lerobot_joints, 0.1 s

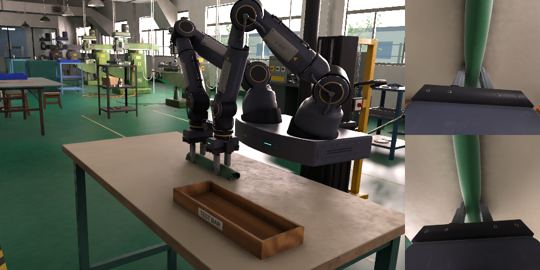R joints 21 51 21 129 -93 36 -12, 326 -180 13, 0 0 -100, 99 11 0, 31. L joints -39 63 -3 116 -46 18 -1, 309 -21 12, 0 0 -100, -99 -11 0, 31. Torso joints 573. Base. Camera 924 1024 410, -44 -87 -22, -89 45 2
{"right_j1.pos": 20.6, "right_j2.pos": 51.5, "right_j3.pos": 20.7, "right_j4.pos": 129.2, "right_j5.pos": -92.7, "right_j6.pos": 36.1, "right_j7.pos": -11.6, "right_grip.pos": 28, "left_j1.pos": -38.5, "left_j2.pos": 63.0, "left_j3.pos": -3.1, "left_j4.pos": 116.3, "left_j5.pos": -46.5, "left_j6.pos": 18.3, "left_j7.pos": -0.6, "left_grip.pos": 28, "t1.pos": 572.7, "forward.pos": 0.0, "left.pos": 0.0, "turn_left.pos": 0.0}

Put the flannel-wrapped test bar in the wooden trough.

{"right_j1.pos": 19.5, "right_j2.pos": 47.6, "right_j3.pos": 23.3, "right_j4.pos": 130.0, "right_j5.pos": -85.8, "right_j6.pos": 37.2, "right_j7.pos": -15.6, "right_grip.pos": 19, "left_j1.pos": -36.6, "left_j2.pos": 58.4, "left_j3.pos": -1.0, "left_j4.pos": 118.0, "left_j5.pos": -45.5, "left_j6.pos": 21.6, "left_j7.pos": -2.8, "left_grip.pos": 19, "t1.pos": 572.8, "forward.pos": 0.0, "left.pos": 0.0, "turn_left.pos": 0.0}
